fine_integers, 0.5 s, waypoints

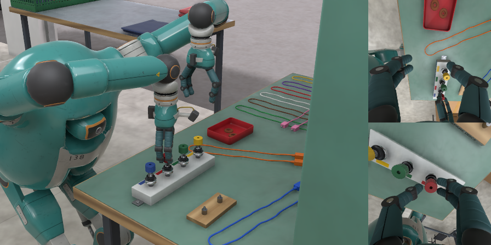R 433 32 95, 0 1 -100, 53 -84 -1, 27, tips 0 -22 145, 12 22 147, -12 22 147. L 358 258 175, 1 0 -100, 100 2 1, 69, tips 0 44 145, 12 -43 147, -12 -42 147. Base. Camera 1192 -771 704, -60 68 -42, 75 66 0
43263,3239,9513,-30106,-8727,-79,2720,0,-2231,14480,1151,2192,14654,-1151,2207,14657,35784,25834,17510,21993,22376,57,6912,0,4375,14550,1152,-4265,14675,-1151,-4228,14688,0,0,0

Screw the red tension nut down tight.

43222,2972,9537,-21186,-23151,-151,2936,0,-2371,14577,1151,2219,14651,-1152,2284,14654,35798,25828,17513,21993,22377,57,6942,0,4406,14550,1151,-4266,14664,-1152,-4265,14689,-17,6,-1
